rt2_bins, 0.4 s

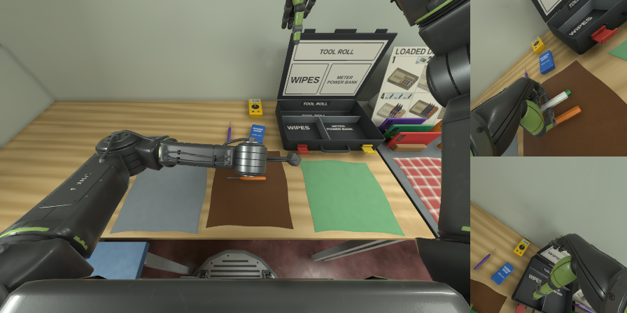R 599 -140 371, 0 0 -100, 100 0 0, 96, tips 15 -12 123, 21 106 124, 4 106 125, -13 107 122, -28 104 102. L 415 -51 33, 2 -1 -100, -100 2 -2, 4, tips 17 -33 106, 19 -59 108, 7 -44 64, -10 -41 57, -22 -41 52. Base. Head 0 52. Camera 98 -1 505, 61 0 -79, 0 -100 0

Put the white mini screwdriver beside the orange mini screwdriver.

0 128 128 128 128 128 128 0 128 128 128 128 128 128 128 128 128 128 128 128 128 128 128 126 126 114 129 128 126 254 129 128 129 128 128 128 128 128 128 128 128 128 128 128 128 128 128 128 128 128
